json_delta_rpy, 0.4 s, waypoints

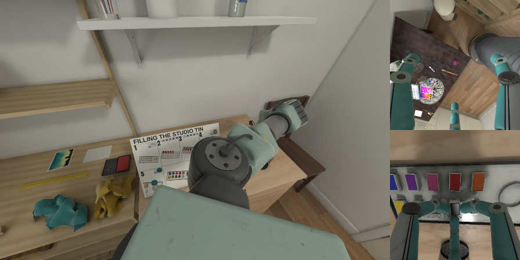R -153 -754 18, 9 -4 -99, -99 8 -10, 19, tips 0 -19 132, 16 9 133, -14 7 131. L 398 389 466, 0 0 -100, 0 -100 0, 142, tips 0 82 147, 71 -41 147, -71 -41 147. Base. Head -74 42. Camera 44 -82 683, 20 -71 -67, -96 -27 0

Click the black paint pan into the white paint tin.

{"right": {"position": {"x": -1.6, "y": 2.5, "z": -11.5}, "rotation": {"roll": -0.1, "pitch": 0.0, "yaw": 0.4}, "grip": 0.04, "thumb": {"thumb_x": 0.0, "thumb_y": 6.5, "thumb_z": -3.3}, "index": {"index_x": -5.9, "index_y": -6.5, "index_z": -4.7}, "middle": {"middle_x": 1.8, "middle_y": -0.3, "middle_z": -1.0}}, "left": {"position": {"x": -0.1, "y": 0.2, "z": 0.1}, "rotation": {"roll": -0.1, "pitch": 0.0, "yaw": 0.0}}, "base": {"forward": 0.1, "left": 0.1, "turn_left": 0.0}, "head": {"pan": 0.2, "tilt": 0.0}}
